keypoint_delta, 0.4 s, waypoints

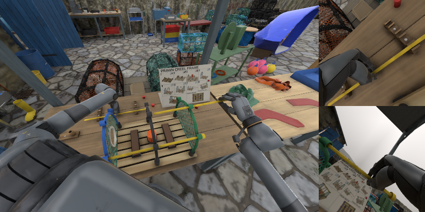R 316 378 379, -21 49 85, -20 -87 45, 4, tips 17 35 124, 24 57 124, 6 55 125, -13 54 121. L -318 630 497, 11 86 -49, 19 -50 -84, 5, tips 16 -35 123, 24 -56 124, 6 -56 124, -13 -55 121. Base. Camera 658, 0 74 67, 100 0 0

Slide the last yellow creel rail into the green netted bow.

R495500499497497502499505498t503521492i499492497m500493497r500497499 L500500500499502504501497496t502480492i499510496m500507497r500503499 B501500500
